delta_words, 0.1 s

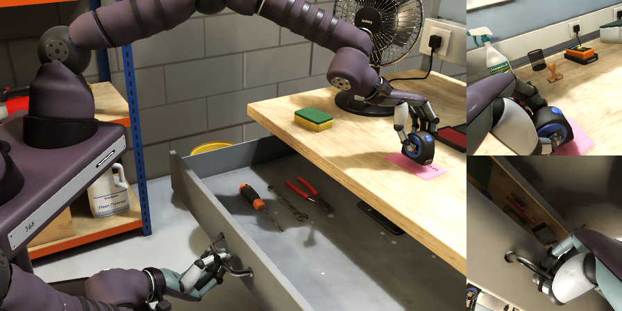R -21 663 765, 76 -32 57, 26 95 19, 0, tips 12 43 137, 21 43 140, 2 41 140, -13 53 138, -27 43 120. L 433 508 978, 36 89 -27, -90 26 -36, 27, tips 15 -18 140, 20 -61 140, 4 -59 141, -13 -58 136, -27 -57 121. Camera 722, 0 48 88, 100 0 0

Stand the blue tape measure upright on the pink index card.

R left 3 down 4 tipaway 0 open 1t507529486i498484491m503490494r501494497l500502501 L right 2 down 5 away 2 close 15t500472493i499514495m500507497r500504498
